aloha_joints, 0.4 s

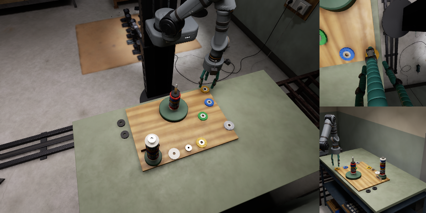R joints 10 -50 34 137 -3 11 93, 416 139 80, 0 0 -100, -83 -56 0, 67. Torso joints 806. Base. Camera 1012 -372 914, -53 19 -83, 33 94 0
[0.176, -0.866, 0.599, 2.386, -0.045, 0.183, 1.615, 0.52, 0.806, 0.000, 0.000, 0.000]

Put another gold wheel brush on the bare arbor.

[0.173, -0.879, 0.663, 2.380, -0.014, 0.108, 1.634, 0.52, 0.806, 0.000, 0.000, 0.000]
